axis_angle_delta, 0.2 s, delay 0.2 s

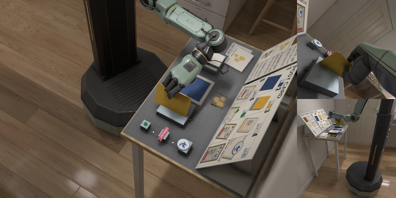R 588 -154 916, -11 -51 -85, 28 -84 47, 0, tips 23 44 129, 25 61 131, 9 54 76, -13 52 68. Base. Camera 1178 -664 2079, -45 31 -84, 56 83 1

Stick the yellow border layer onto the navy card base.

position: 0.0 0.1 0.1; thumb: 0.0 -0.5 0.0; index: -0.1 0.4 0.0; middle: 0.0 0.0 0.0; ring: 0.0 -0.1 0.0
base: 0.0 0.0 0.0
